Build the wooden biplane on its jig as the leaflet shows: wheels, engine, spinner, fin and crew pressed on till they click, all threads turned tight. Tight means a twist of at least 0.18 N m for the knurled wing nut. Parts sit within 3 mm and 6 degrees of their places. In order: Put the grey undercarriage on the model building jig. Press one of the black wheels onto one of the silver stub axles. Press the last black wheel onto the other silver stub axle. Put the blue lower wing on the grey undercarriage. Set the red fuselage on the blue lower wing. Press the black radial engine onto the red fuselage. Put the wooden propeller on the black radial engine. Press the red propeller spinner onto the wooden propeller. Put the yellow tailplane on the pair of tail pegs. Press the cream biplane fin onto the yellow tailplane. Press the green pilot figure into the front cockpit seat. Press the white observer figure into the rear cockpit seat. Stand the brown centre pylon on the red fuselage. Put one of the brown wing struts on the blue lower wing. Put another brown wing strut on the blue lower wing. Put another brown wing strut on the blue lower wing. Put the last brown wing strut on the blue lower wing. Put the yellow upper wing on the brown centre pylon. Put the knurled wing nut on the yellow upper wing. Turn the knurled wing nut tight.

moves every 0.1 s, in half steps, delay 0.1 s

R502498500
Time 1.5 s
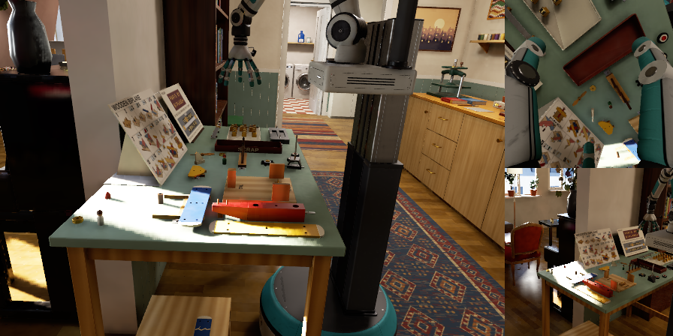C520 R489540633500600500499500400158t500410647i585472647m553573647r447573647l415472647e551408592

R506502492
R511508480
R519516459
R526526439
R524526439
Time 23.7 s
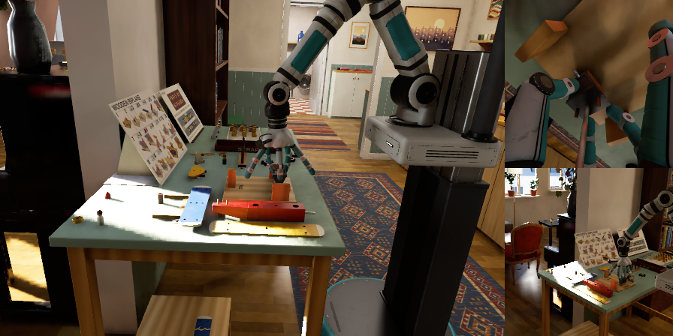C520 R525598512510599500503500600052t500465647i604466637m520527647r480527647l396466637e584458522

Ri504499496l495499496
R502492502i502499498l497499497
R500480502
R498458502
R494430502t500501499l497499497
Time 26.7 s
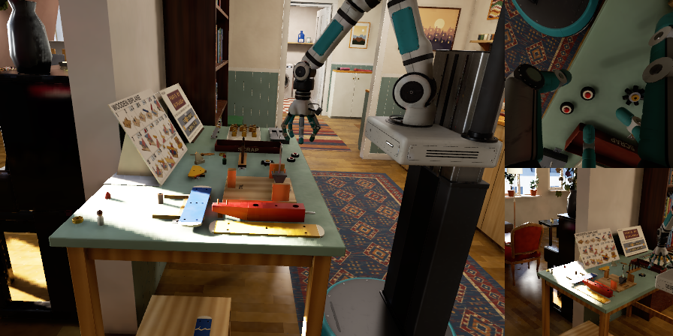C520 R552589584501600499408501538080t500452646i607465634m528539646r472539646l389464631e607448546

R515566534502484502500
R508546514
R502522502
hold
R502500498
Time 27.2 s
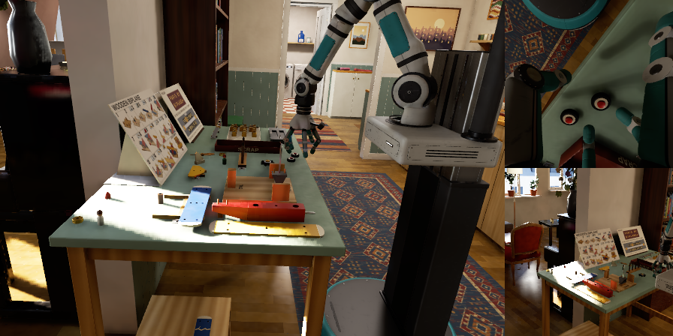C520 R554602590500600500404500529080t500452646i607465634m528539646r472539646l389464631e598454556

R502500500
hold
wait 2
R502500498
hold
hold
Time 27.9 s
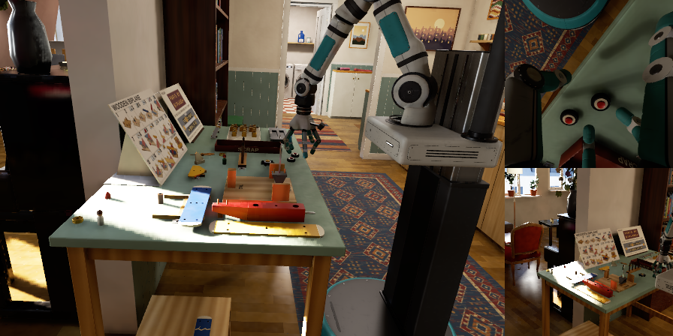C520 R554602590500600500404500529080t500452646i607465634m528539646r472539646l389464631e598454556

hold
R500510500
R500522500
R500534498
R502542498
R502536500
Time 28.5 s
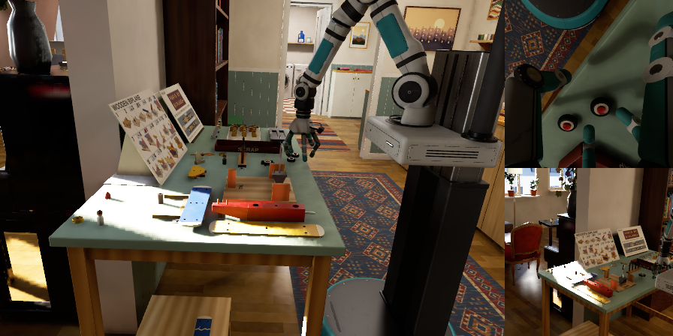C520 R554607590500600500404500529080t500452646i607465634m528539646r472539646l389464631e595457559

R502522502
R502508500
Rt500502500i506499495m499499500r500499500l498499498
Rt500505500m497497500r502496500
Rt500508500m495494500r505494500
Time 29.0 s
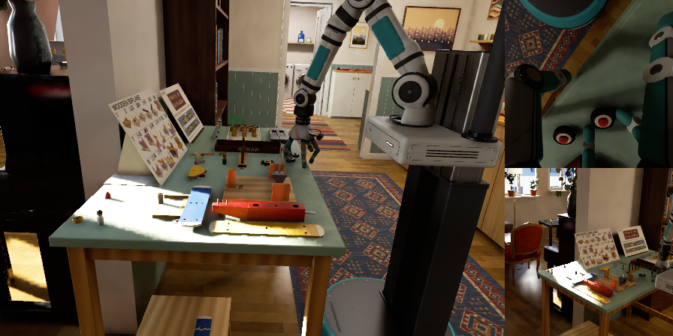C520 R554612590500600500404500529079t500452646i608465634m528538646r472538646l389464631e591459561

Rt500505500i502499498m494492501r506492501
Rt500505500m497497500r503497500
Rt500504500m497497500r503497500
Rt500502499m499499499r501499499
Rt500504499i498500501m497496499r503496499l502501502
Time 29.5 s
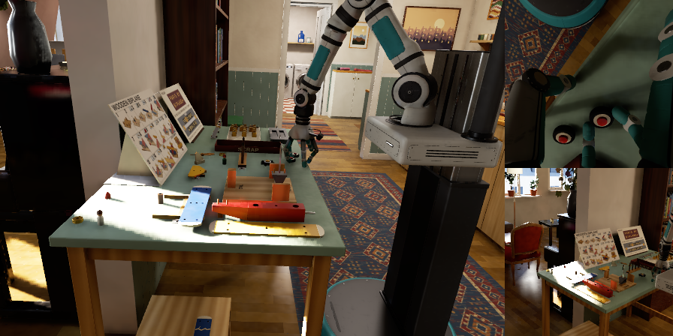C520 R554612590499600500404499529065t500461646i613464630m525534646r476533646l387463629e591459561

Rt500507497i495502504m495493498r505493498l505502505
Rt500508497i494502505m494492498r506492498l508503507
Rt500507498i494502505m493492498r507493498l508502506
Rt500505499i494502505r507494498l506502505
Rt500492503i506498495m498503501r501503501l493497493
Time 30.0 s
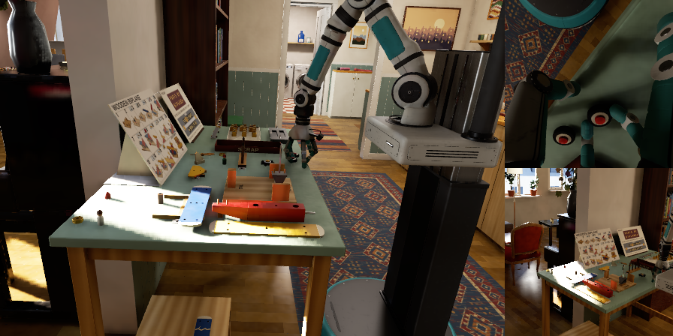C520 R554612590500600500404500529052t500470643i606465635m524527645r477527645l395466636e591459561

Rm499505502r501505502l491497492
Rm498506502r501506502l496499496
R500496500i503499497m497506502r502506502l496499496
R500490500r503506502
R500480500m497504501l496499497
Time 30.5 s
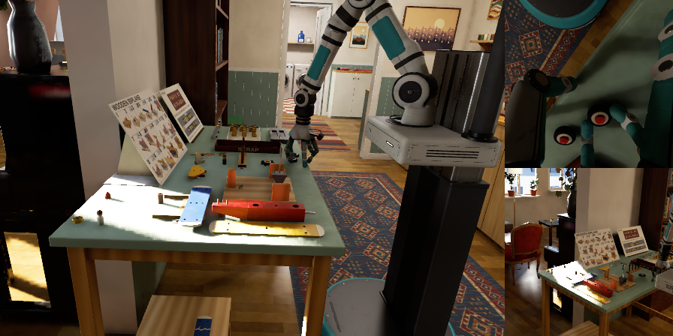C520 R554612590500600500404500529060t500462646i612464630m524530647r476530647l393465634e592459561

R502470500m497501500r504501500
R502470500m496500499r504500499l496499496
R502474500m496499499r504499499l497499497
R502486500m496498498r505498498
R502494500m495498498
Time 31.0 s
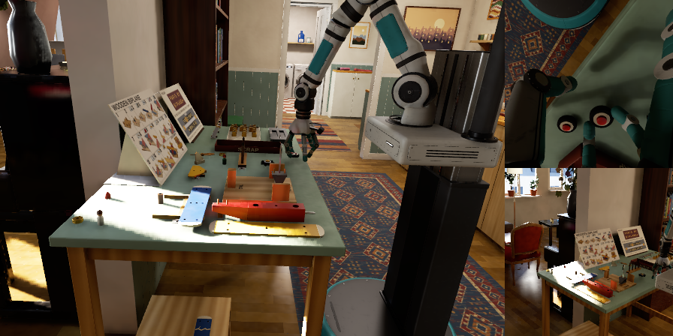C520 R554606590500600500404500529064t500462646i613463629m524533648r476534648l389464631e596456558

Rm495497498r505497498
Rr505497498
hold
R502500500500498500500m494498499r506498499
R494492492500492500500m494497499r506498499
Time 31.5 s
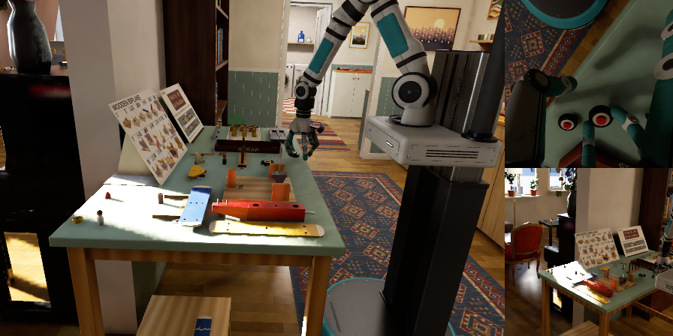C520 R554605590500600500404500529062t500462646i613463629m524532647r477531647l388464629e596456558

R481482483500486500500
R461468463500470500500m493497499
R440454442500454500500
R426448428500442502500r507498498
R417450421500436502500m493499498
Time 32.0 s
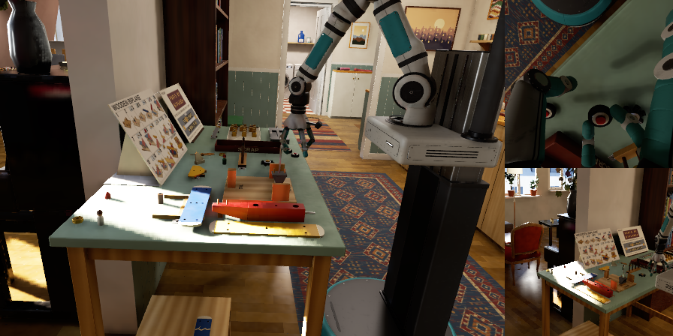C520 R546599582500600500400500507060t500462646i613463629m523530647r477531647l388464629e596453551

R413460417498432500500
R411468415498430500500
R409478415498428500500r508498499
R409488413498428500500m492499499
R409494413498428500500
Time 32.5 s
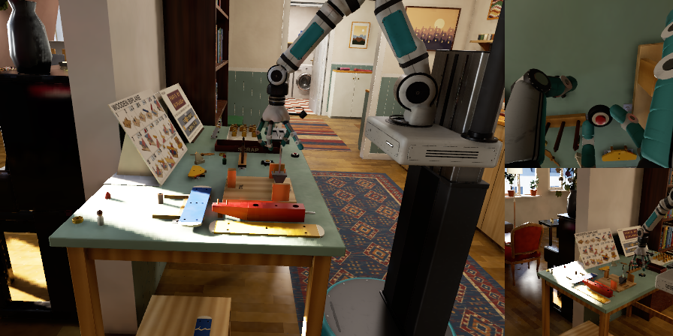C520 R522589559500600500416501445060t500462646i613463629m523530647r477530646l388464629e591454541

R409498415498428502500m492499498
R407498415498428502500m491499498
R409498415498430502500r508499498
R421500422500438502500r509499498
R436502438500448502500
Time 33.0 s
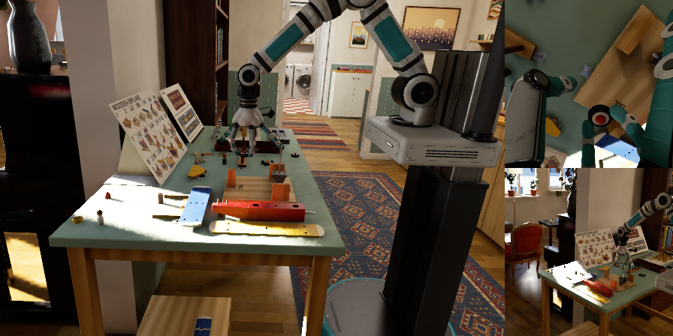C520 R497588535501600500470500405060t500462646i613463629m523530647r477530647l388464629e576463532

R457510461498466502500m491499498
R479520481498482502500m490499498
R494524494
R500522500m490500498r510499498
R502518504502500500500
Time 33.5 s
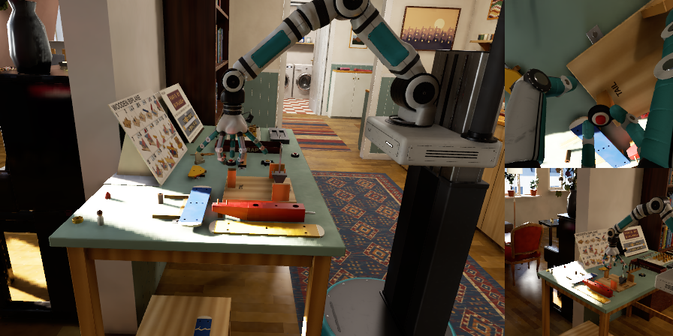C520 R486592524500600500499500400060t500462646i613463629m523530647r477530647l388464629e569470527

R502510506506500500500
R502508504508500500500
R502510502510500500500m489499498
R502510500510500500500
R502508496510500502500
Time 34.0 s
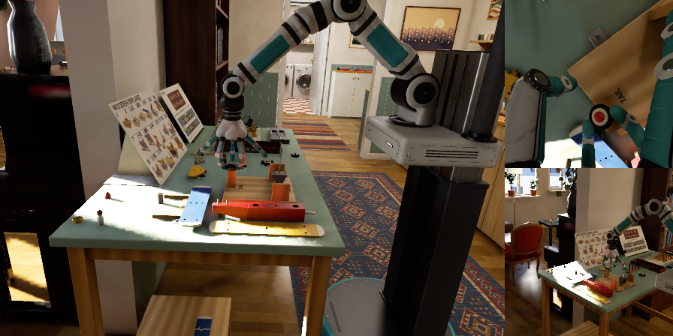C520 R486596525500600506499506400060t500462646i613463629m523530647r477530647l388464629e567472526

R502506494508500502500r511500498
R502504494508500500500
R502504494510500500500
R502504492514500500500m488500498
R502502494510500500500
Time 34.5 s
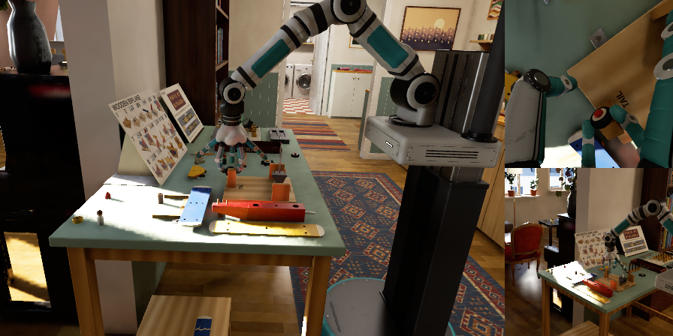C520 R486598524500599514499514401059t500462646i613463629m523530647r477530647l388464629e566473523

hold
R506496508r512501498
R513492520496500500500
R527490527490502500500r512501497
R541490529486500500500m488500497
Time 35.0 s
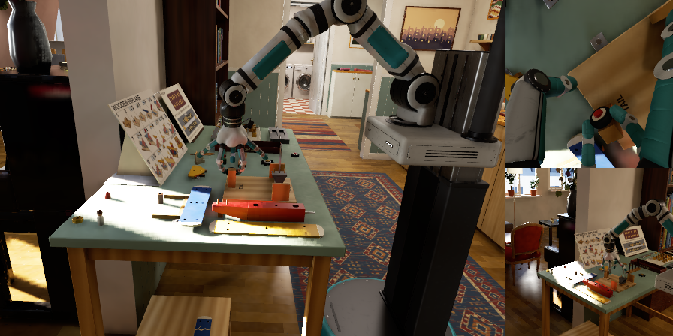C520 R487598525500598518499518402060t500462646i613463629m523531647r477530647l388464629e566473523

R563492528482500501500r512500497
R583494527478500501500m488499497
R593494521482500501500
R592494511490500500500m487498497r513498498
R588498503r513498497
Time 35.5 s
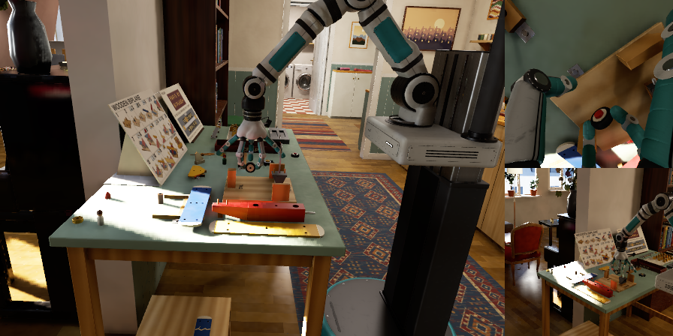C520 R505597531500600502499502400062t500462646i613463629m523532647r477532647l388464629e577462530

R582498501m487497496
R568498500
R548498500r514497497
R528500501m487497497
hold
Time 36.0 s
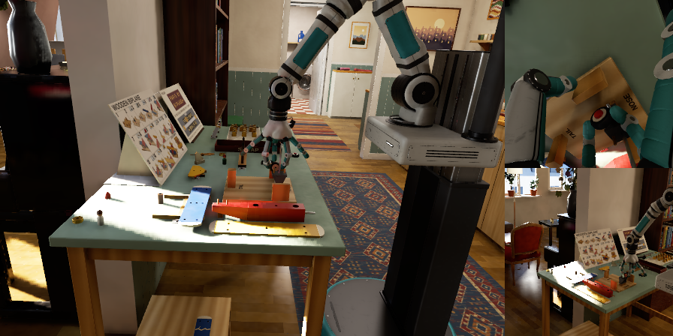C520 R524597531500600501499501400061t500462646i613463629m522531646r477532647l388464629e588455530

hold
R502518500498500500500r514496496
R504536500m487496497
R504540502
R504534502r514496496
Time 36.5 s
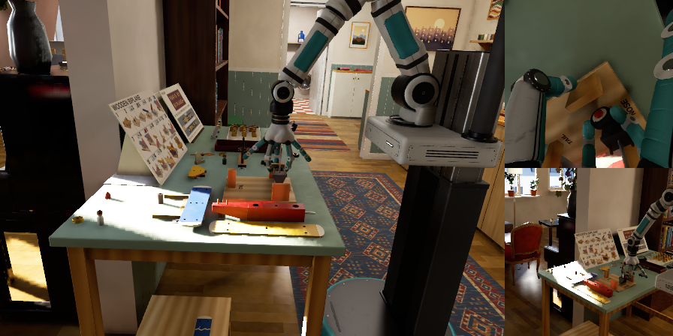C520 R526601531500600500499500400061t500462646i613463629m523531647r477531647l388464629e586456531

R502520498
R502506496m486496496
R502500494r514496496
R502498492
R502498496
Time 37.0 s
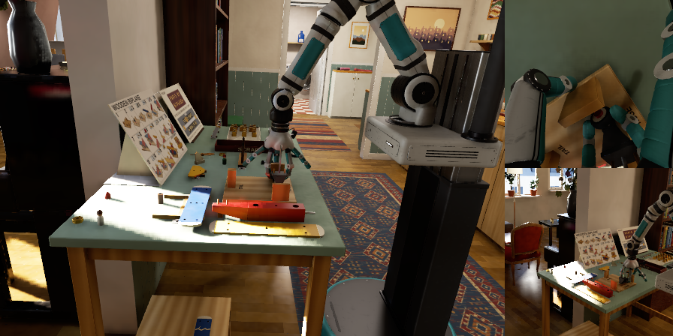C520 R526606530500600500499500400060t500462646i613463629m523530647r477531646l388464629e582458530

Rm485497497
Rr515497497
hold
hold
Rm485497496
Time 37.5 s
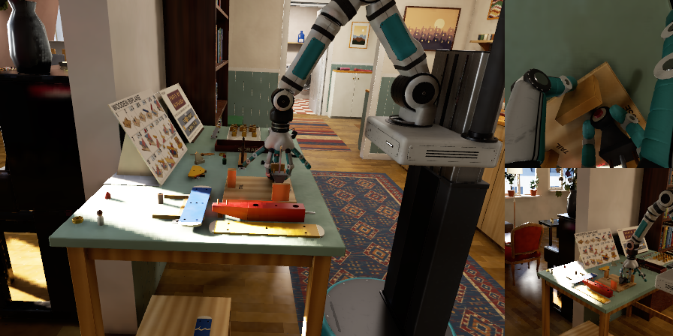C520 R526606530500600500499500400060t500462646i613463629m523530647r477530647l388464629e582458530

hold
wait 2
R502498498r515496496
R504498494m484497496
R504498492
R502498492
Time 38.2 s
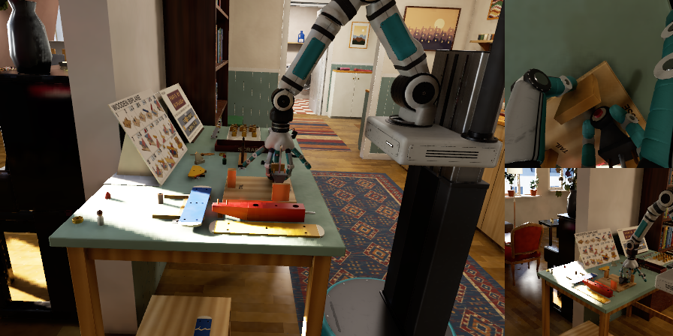C520 R526606529500600500499500400059t500462646i613463629m523530647r477530647l388464629e582458530

R502498492r516498495
R502498494
R502500494t500502500m484498495
R502500494t500504500
hold
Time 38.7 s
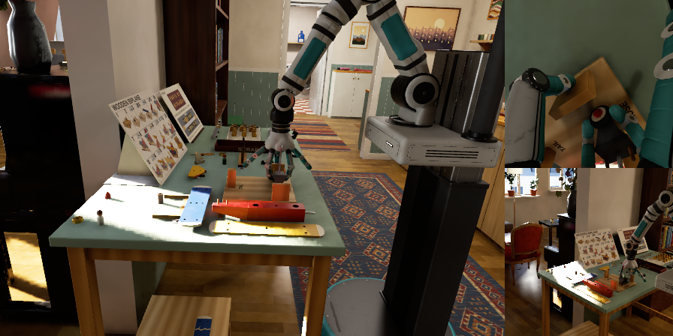C520 R526606527500600500499500400060t500459647i613463629m523529647r477529646l388464629e583458529

Rt500506499m484499496r516500496
Rt500507499m484500496r517501497
hold
Rt500508498
R502500500t500509498r517501497
R502500504
R502500506t500509497m484500496r518501496
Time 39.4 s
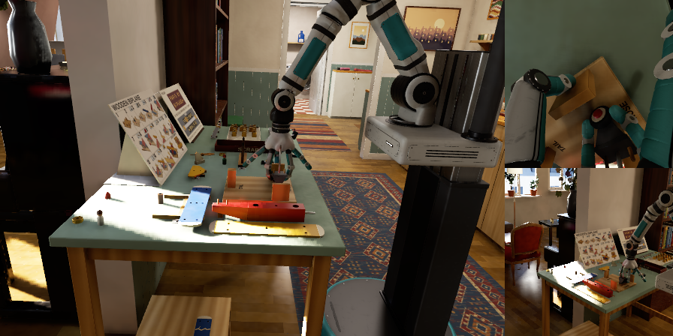C520 R526606527500600500499500400061t500460648i613463629m522530646r477530647l388464629e583458529

R502500508
hold
R502498502t500506498
Rm483496496
Rm483495496
